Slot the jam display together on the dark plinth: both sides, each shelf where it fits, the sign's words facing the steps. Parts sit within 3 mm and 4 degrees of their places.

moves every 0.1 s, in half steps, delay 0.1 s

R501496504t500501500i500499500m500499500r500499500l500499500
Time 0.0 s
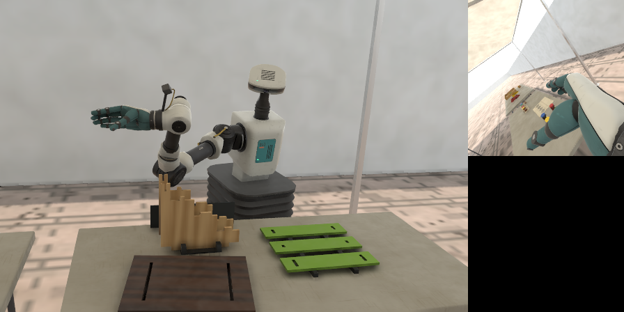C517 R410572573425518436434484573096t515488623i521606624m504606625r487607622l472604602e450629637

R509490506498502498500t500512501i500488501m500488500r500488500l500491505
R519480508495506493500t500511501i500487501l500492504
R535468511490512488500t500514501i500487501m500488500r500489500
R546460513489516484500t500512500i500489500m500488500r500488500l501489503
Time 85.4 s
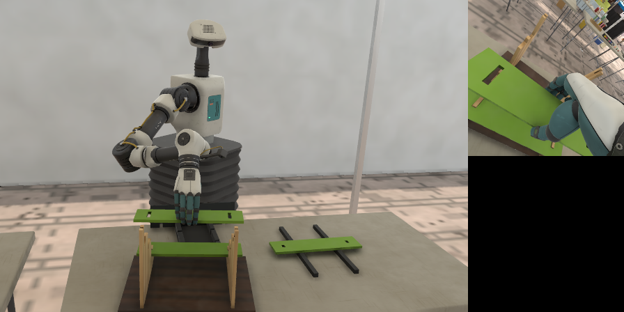C517 R478637557500600500508500400070t515505625i521590626m504590625r488590622l472588609e416614631

R502496502t501538493i500479499r500494500
R501500494
R503504484
R504510470500498498500
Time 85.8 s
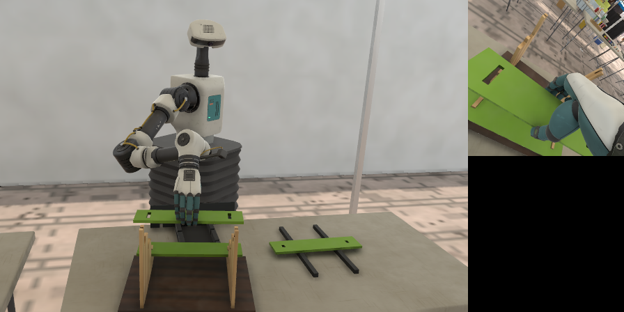C517 R478638555500600500508500400070t515506625i521590626m504590625r487590622l472588609e418616631

R505516462
R506524456
R506526458
R504522470
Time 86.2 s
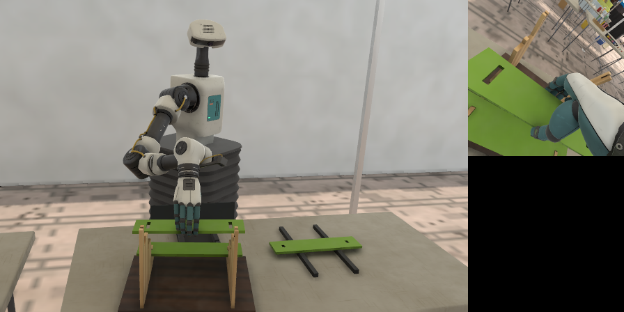C517 R479643546501600501509501400070t515506625i521590626m504590625r487590622l472588609e428621630

R501518482498500500500
R502510492
R498504498
R500498500
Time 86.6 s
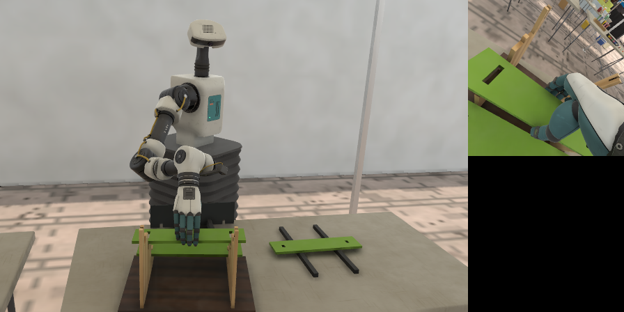C517 R479647543501600500509500400070t515506625i521590626m504590625r487590622l472588609e431622631

hold
hold
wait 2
R500496500
R500496498
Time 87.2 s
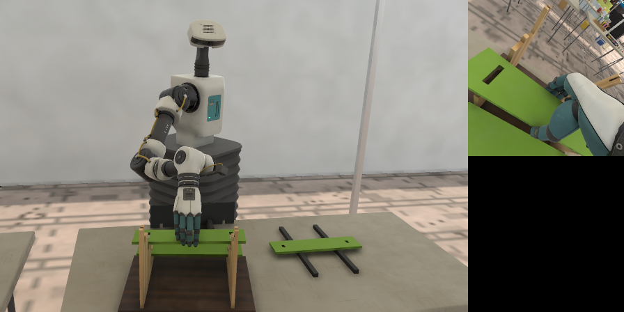C517 R480647543501600500509500400070t515506625i521590626m504590625r487590622l472588609e432622631

R501498496
R500500498
R500502500
R500504502
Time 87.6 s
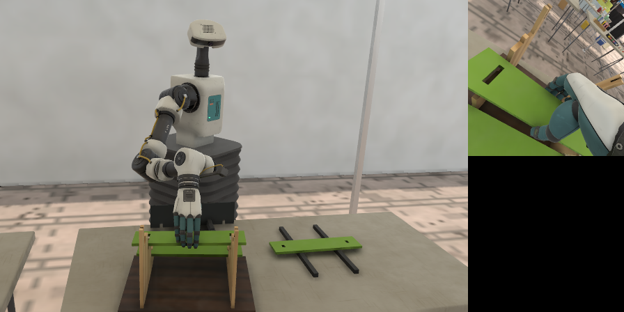C517 R480648542501600500509500400070t515506625i521590626m504590625r487590622l472588609e433623631

R500504502
R500504502
R501504504
R501506504t500538494
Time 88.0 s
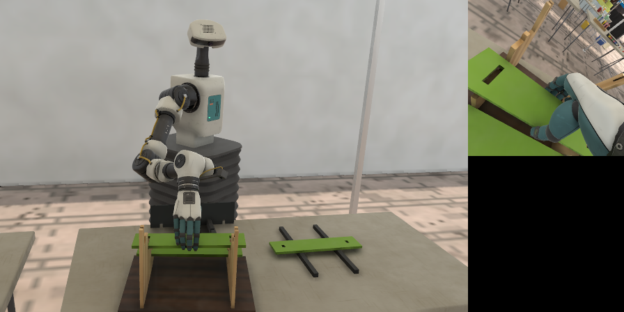C517 R480650542501600500509500400070t515506625i521590626m504590625r487590622l472588609e433623631

R501506504
R501508504502498502500
R499508504
R500506502500500502500t501540493i500478499m501487499
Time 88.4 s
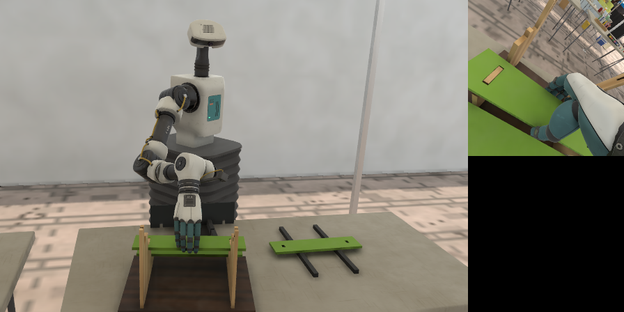C517 R480652542500600500510500400070t515505625i521590626m504590625r487590622l472588609e434624632

Rt500541492
R499502504
hold
hold
R500496502500500500500
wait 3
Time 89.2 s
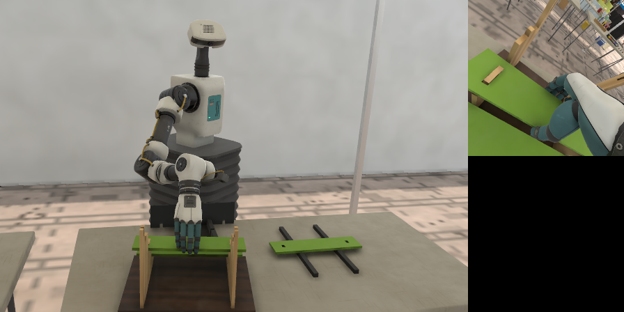C517 R480652542500600500509500400071t515504625i521591626m504591625r488590621l472588609e434625632

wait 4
Rt500529497i499484500m500491499r501495500
Rt500509500i500495500m500497500r500499500
Rt500499500i500501500m500501500r500501500l500501500
Rt500497500i500504500m500504500r500504500l500503499
Rt500494500i500506500m500506500r500506500l500505498
Rt500487499i500512499m500512500r500510500l500511495
Rt500490499i500507500m500507500l500509496
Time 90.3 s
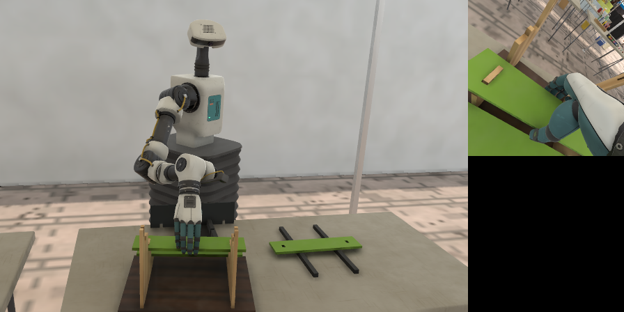C517 R480652542500600500509500400092t515494624i521601625m504600626r487599622l472597606e434625632

Rt500495500l500507497
hold
hold
Rt500501500
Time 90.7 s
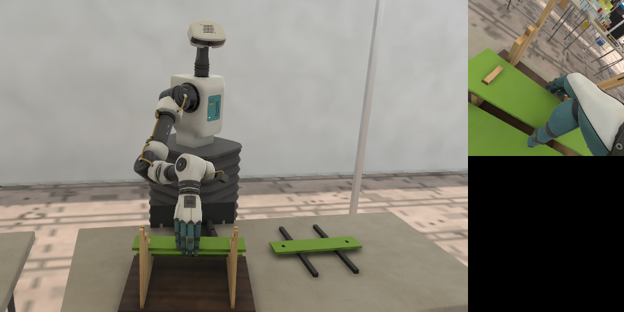C517 R480652542500600500509500400094t515492624i521601626m504601625r487601622l472601604e434625632

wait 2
Rt500501500m500499500r500499500l500499500
R499490504t500505501i500499500r500498500l500498501
R499484504t500515502i500494501m500496500
R500468508t500505501i500499500m500499500
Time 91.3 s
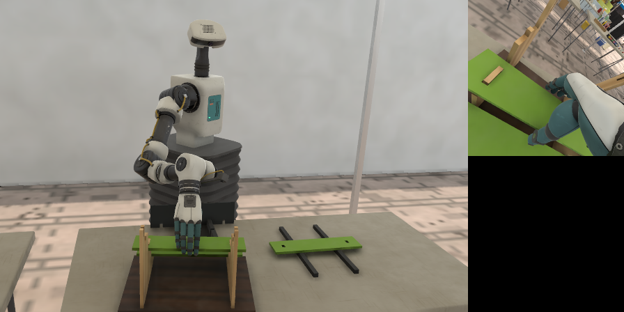C517 R480650542499600500509500400082t515501626i521598626m504599625r487600622l472600605e434624632

R502454519500502500500t500512501i500495501m500496500
R506448540500504500500t500492499i500502499m500501500
R508452561500506500500i500501499
R511462569500508500500
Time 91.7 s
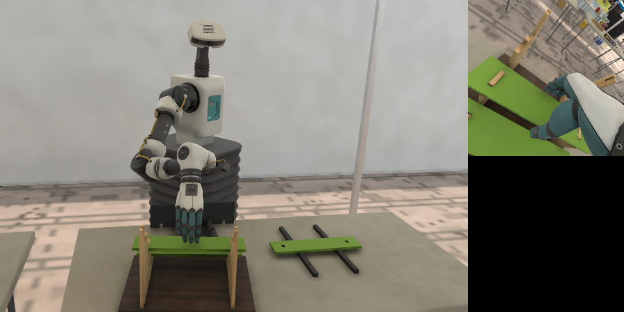C517 R481641550500600499506500400087t515496625i521598626m504599625r487600622l472599605e430622631

R511474569502508500500
R508484553502506500500
R506488534500504500500
R503494517
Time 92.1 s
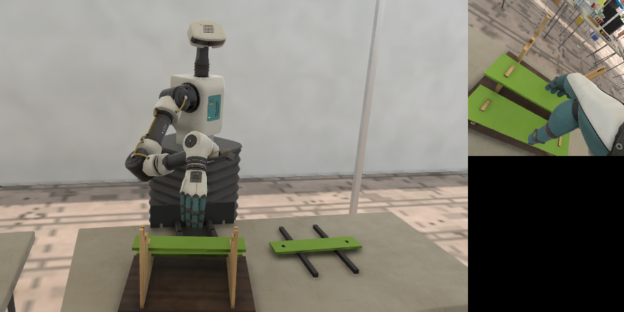C517 R482638559500600500502500400089t515495625i521599625m504599625r487600622l472599605e426623633

hold
hold
hold
B500502504
B501508515
